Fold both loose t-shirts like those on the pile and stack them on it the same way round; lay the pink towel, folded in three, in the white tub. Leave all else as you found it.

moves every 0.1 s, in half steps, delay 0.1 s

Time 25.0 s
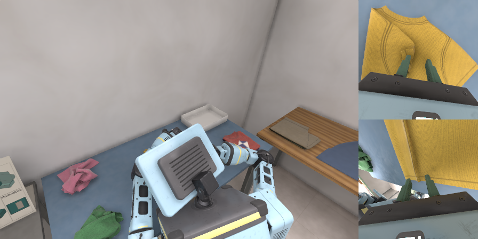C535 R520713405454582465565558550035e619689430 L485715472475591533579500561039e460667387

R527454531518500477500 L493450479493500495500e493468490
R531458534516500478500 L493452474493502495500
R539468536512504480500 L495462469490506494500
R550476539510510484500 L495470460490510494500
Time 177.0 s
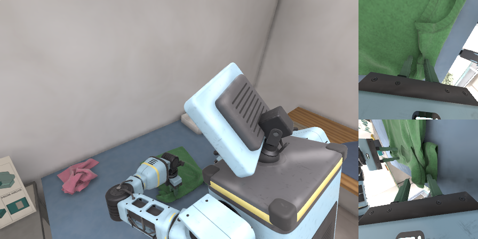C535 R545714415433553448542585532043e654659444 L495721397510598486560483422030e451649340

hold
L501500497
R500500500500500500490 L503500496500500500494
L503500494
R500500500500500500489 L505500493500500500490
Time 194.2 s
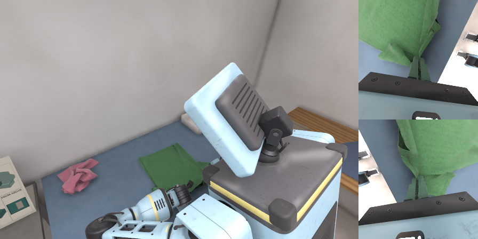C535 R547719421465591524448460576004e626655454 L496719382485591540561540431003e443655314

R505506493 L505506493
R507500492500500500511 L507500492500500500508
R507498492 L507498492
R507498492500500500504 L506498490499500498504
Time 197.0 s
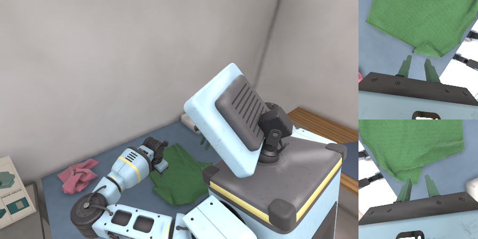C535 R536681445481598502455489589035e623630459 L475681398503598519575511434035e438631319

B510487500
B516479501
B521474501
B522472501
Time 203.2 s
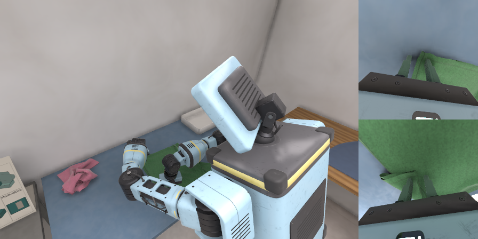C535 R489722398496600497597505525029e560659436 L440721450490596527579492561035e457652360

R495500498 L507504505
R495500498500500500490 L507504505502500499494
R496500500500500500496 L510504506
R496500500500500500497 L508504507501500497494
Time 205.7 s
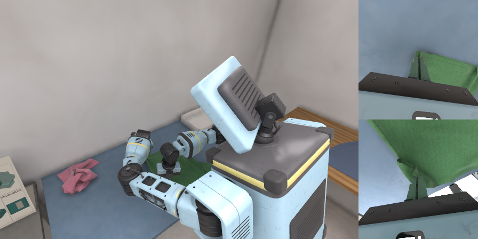C535 R487700397494600495598507519002e557650438 L445709454485595526580496560002e457647362

R519466510494508505500 L517484516495504512500
R522480516493508508500 L519490515496504509500
R527488517491508509500 L521492514496504509500
R531490520491508509500e541508544 L522492516497504511500
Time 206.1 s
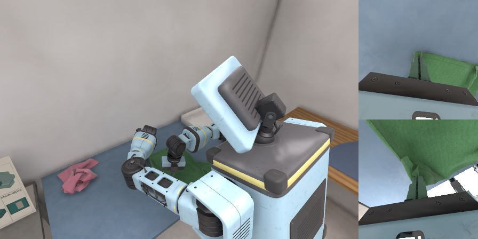C535 R492694399487599491598514513002e562649445 L449706457478595523582505557002e459644367

R535494524490506507500 L523496518497502511500
R535496524490506507500 L524498519496502509500
R523500518 L514500511497502506500
R508500507499502503500
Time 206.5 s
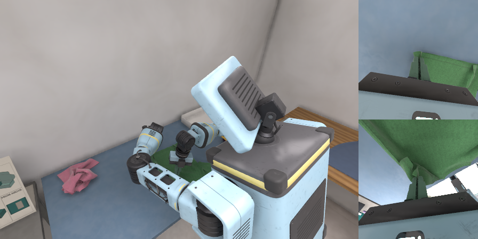C535 R499692404481597485598520507002e571652455 L454705461472594521582512555002e463643372

R499500498
L498500501
hold
hold
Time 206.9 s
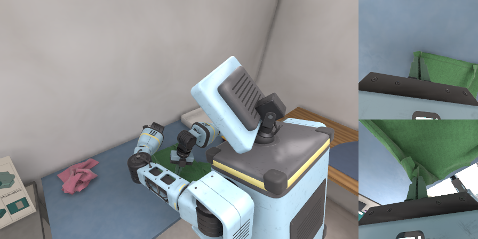C535 R499692405481597485598521506002e573653456 L454705461471593521582513555002e463643373

hold
hold
hold
hold
hold
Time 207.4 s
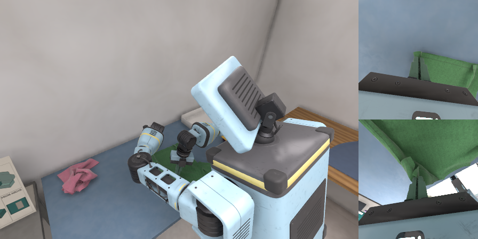C535 R499692405481597485598521507002e573653456 L454705461471593521582513555002e463643373

hold
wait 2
R514506511498504505500 L510504506498502505500
R530514523498508510500 L518506513496502509500
R537520528497510511500 L523510518493504513500
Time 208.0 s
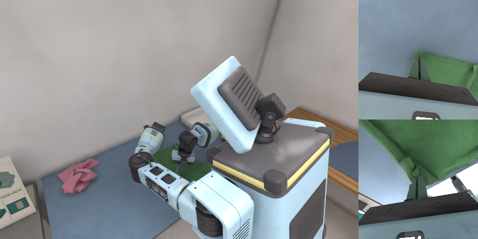C535 R501693406478596485597523505002e574653457 L455706462469593520583515554002e464643374

R534522527497510511500 L520510517493504513500
R531526525497510511500 L518514513493504513500
R529528521498510513500 L517514511495502512500
R530536523498510514500e561524518 L518518513495502512500
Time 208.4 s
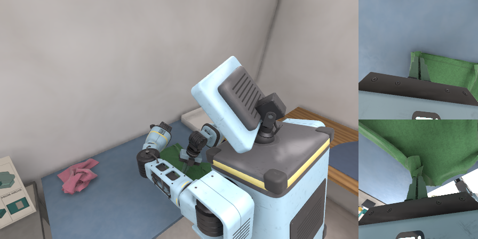C535 R508698412469594485595531497002e587659463 L459708465461591517582526551002e470644380

R530540523498510514500 L519520515495504512500
R524544521498512514500 L516524514493504513500
R521544518498512514500 L513524511495502512500
R518540513500510513500 L511522508496502509500
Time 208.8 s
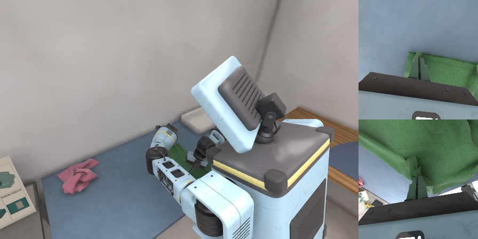C535 R514707416458590487590541489002e600665465 L463713468454588513580535548002e478646385

R514536511500508513500 L509520504495502507500
R511534508502508512500 L507518505495502507500
R509534509502508512500 L505518504496502509500
R507532505501506511500 L505516504497502508500
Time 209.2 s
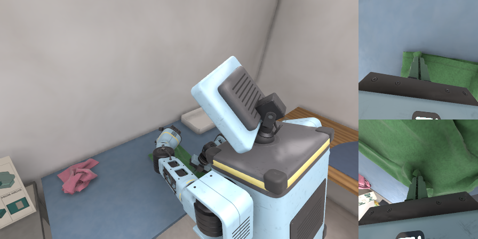C535 R517715419449585491585550483002e610672464 L465717469449585511579541546002e485649389

R504526503501506511500 L504514503497502506500
R501514502 L501508502
R501504502499502503500
hold
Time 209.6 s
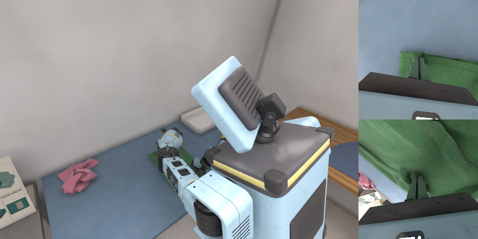C535 R518719420443582493581555481002e616676462 L465719470446584510578545544002e489651391

hold
R502500499500500500510 L503500501500500500510
R504500500500500500516e502494504 L504500503500500500516
R509500500 L507500505
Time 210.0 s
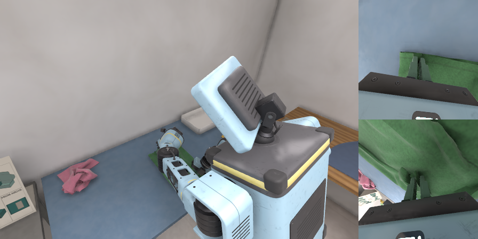C535 R518719420443582493581555480017e616676462 L466719470446584510578545544013e489651391

R510498502500500500503 L508500507500500500503
R514498502 L511498508
R518498500500500500503 L514498511500500500503
R520496499 L514496511
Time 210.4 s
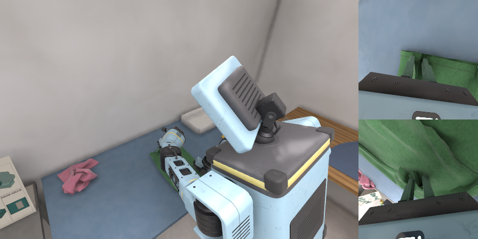C535 R521719420443582493581555480024e618675463 L468719471446584510578545544023e492650392

R519492501502500499500 L512492510
R514484506503494492500 L510486506503500496500
R512476510504486487504 L508480503506500490504
R510468511504482482500 L505472497510500488500e449478484
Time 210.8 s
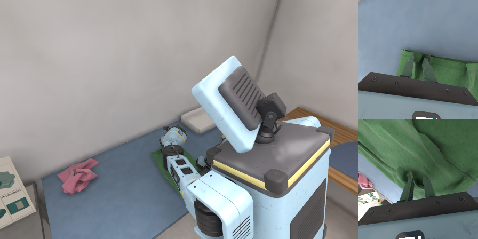C535 R525716420446584492584552484028e620673464 L470717473448584511578543545028e494650393

R509458509504482482500 L506464495510500488500e445474481
R507448510504484482500 L510456493508500489500e449474479
R510446511502484483500e470450525 L511458490506500490500e454478481
R506464508502490490500e481464516 L503470494505500493500
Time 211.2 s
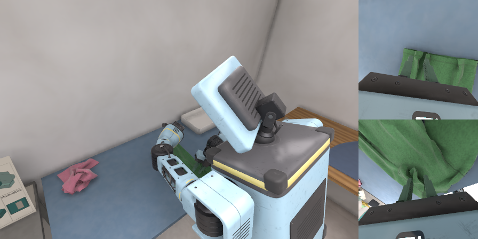C535 R526707423459590489591541496028e615664469 L472708472455588517582533547028e483645389

R502486504500496496503e494486505 L501490497501500497503
hold
R500500500500500500500
hold
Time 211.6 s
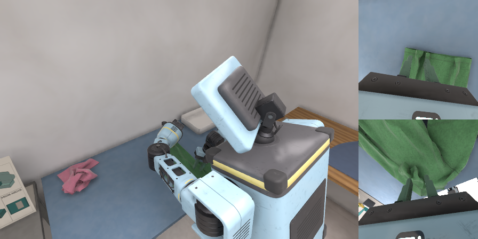C535 R527703423462592488593538500031e613660471 L472706471456588518582531547031e480643388

hold
R484516495503498492500
R469532489505494484496
R465536489506492481500
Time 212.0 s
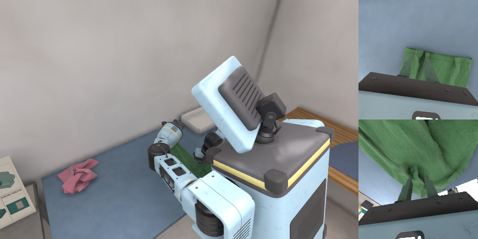C535 R525706422466593489594534501030e610660471 L473706471456588518582531547031e480643388

R470534491506494481500
R479532495505494479500
R485532497506494481500
R490532498505494484500
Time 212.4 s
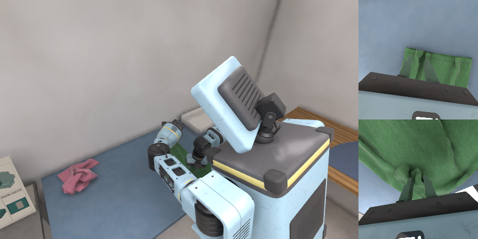C535 R519713421481598491598520507027e597661466 L472706471456588518582531547031e480643388

R496534500504494487500
R496528502505494488500
R498520501503494489500
R500512500e487494496
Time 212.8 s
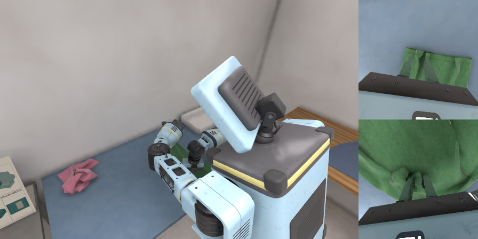C535 R518720421491599494599509512027e590662463 L472706471456588518582531547031e480643388

R500504500502500499500
hold
R500500500500500500492 L500500500
hold
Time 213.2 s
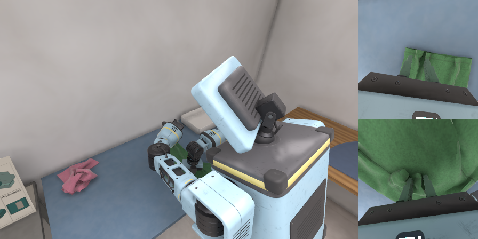C535 R518721421493600495599508513026e588661462 L472706471456588518582531547031e480643388

hold
hold
R500500500500500500492
hold
hold
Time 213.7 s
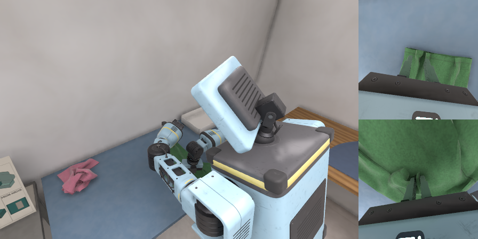C535 R518721421493600495599508513011e588661462 L472706471456588518582531547031e480643388

hold
R500500500500500500494
R500500500500500500494
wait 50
R505496502498500501500
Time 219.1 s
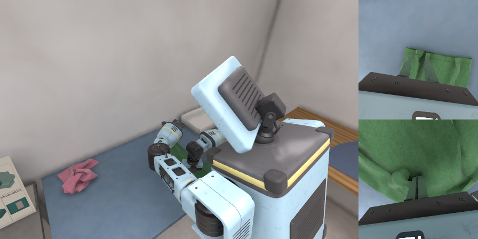C535 R518721421493600495599508513003e588661462 L472706471456588518582531547031e480643388

R509492504496500505500
R511490508495500507500
R509492509495500507500
R509494509497500506500
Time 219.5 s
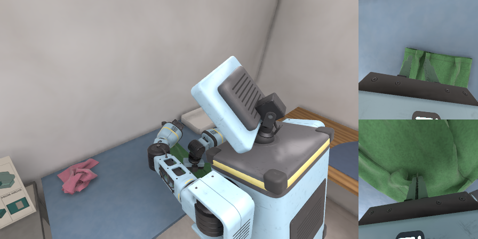C535 R519719422490599492599511513003e592661464 L472706471456588518582531547031e480643388

R511496508497500506500
R514500509494500510500
R514502511492502515500
R512504510494502519500
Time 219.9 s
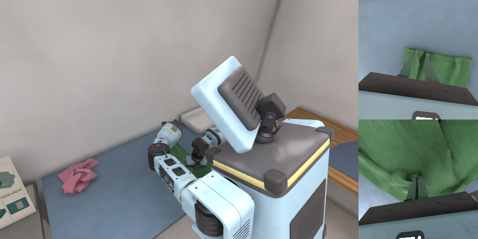C535 R522718424484598489598517512003e598662467 L472706471456588518582531547031e480643388

R511504508494502519509 L500500500502500499500
R510502506 L500500500503500496500
R509500504499500503507 L503500501503500494500
R505498502 L505500504505500493500
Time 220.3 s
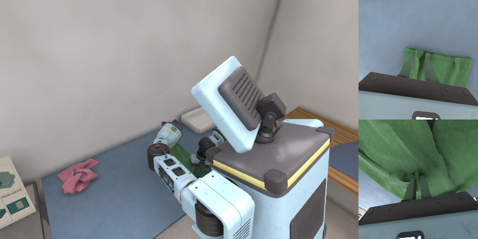C535 R524719425473595485595529510012e608664468 L472706471457588519583530548031e479643387

R505496502500500500504 L507500505505500493500
R508494503 L510500506503500494500
R510490502500500500504 L510500506504500495500
R512484501 L512500510506500495500
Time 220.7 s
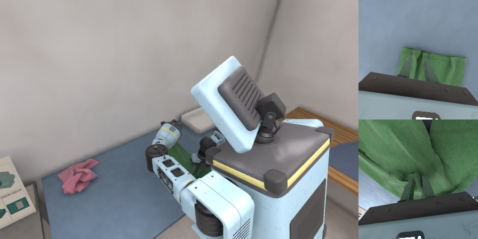C535 R526718426472595485595529510022e610663469 L474706472462590521584524549031e478643386

R512480501 L514500511505500493500
R513472504501502497500 L516500510505500493500
R518466509499502494504 L517500511505500493500
R522460511498502492500e506470515 L519500515503500494500
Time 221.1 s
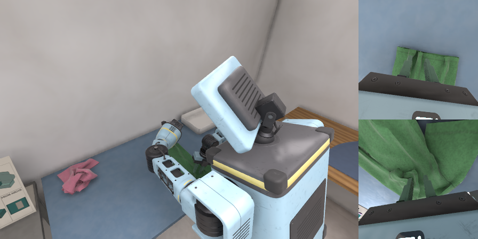C535 R528714426473595486595529510026e612662470 L477706474466591525585518549031e478644386

R523458515498504492500 L522502516503500494500
R524464517500504491500 L524500517505500493500
R527474517499504489500 L524500517506500495503
R528486519500504491500 L527500517506500495500
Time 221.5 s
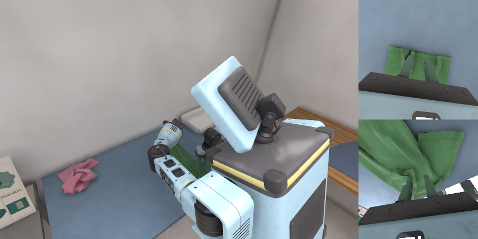C535 R533705429478597486597523507030e614656473 L481706478470591528586512550031e481645388

R531496520502506495503 L528500519505500493500
R531500520502506495500 L529500521505500493500
R532502522502506495500 L529500521505500493500
R533500524502506495500 L532500522504500495500
